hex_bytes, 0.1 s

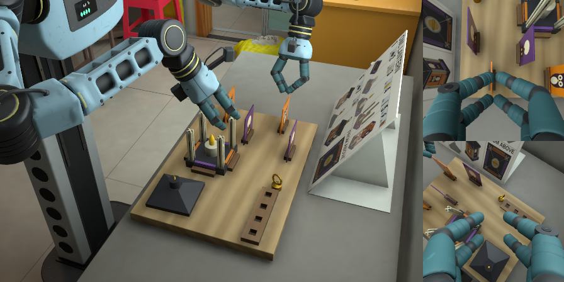R 12 546 781, 50 85 14, 27 0 -96, 25, tips 19 -20 131, 19 21 131, -19 23 131, -19 -23 131. L 184 647 1032, -19 90 -39, -93 -4 37, 0, tips 19 10 129, 19 -6 127, -19 -7 128, -19 8 128. Base. Camera 798, -2 62 78, 100 3 0

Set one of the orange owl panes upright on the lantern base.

7F788C7818BC8036F0C6D800800800800800800800800800800800800800800800800800800DE580080080080080080080080D804800800800800800800
